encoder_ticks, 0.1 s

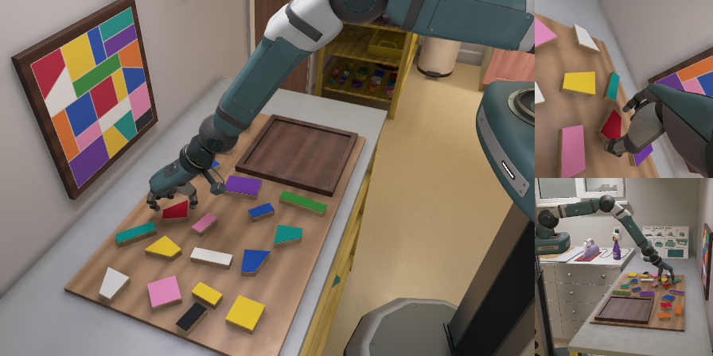R joints 5 72 75 -6 -17, 732 -58 51, 3 -18 -98, 99 14 0, 42, tips 15 7 124, 15 86 125, 6 44 75. Torso joints 763. Base. Camera 492 621 746, 3 -75 -66, -100 -5 0
2108,2866,2905,1985,1853,42,15,7,124,15,86,125,6,44,75,763,0,0,2048

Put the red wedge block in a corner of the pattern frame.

2109,2870,2902,1984,1853,42,15,8,124,15,86,125,6,44,74,763,0,0,2048
